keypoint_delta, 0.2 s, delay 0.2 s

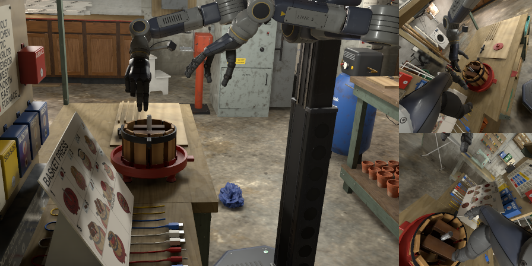R -161 383 1327, 0 100 -4, 7 -4 -100, 90, tips 15 -4 124, 24 100 126, 6 101 125, -10 40 66, -22 39 59. L 65 272 1193, 1 100 0, 86 -1 -50, 66, tips 15 -31 124, 21 -81 125, 4 -145 110, -15 -129 111, -32 -113 97. Base. Camera 621, 1 34 94, 100 -4 0

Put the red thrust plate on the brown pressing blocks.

R506517593523498465476503546t500522500i500481500m500480500r500500500l500500500 L501500501496499502504499497t500500500i500500500m500500500l500500500 B500500500
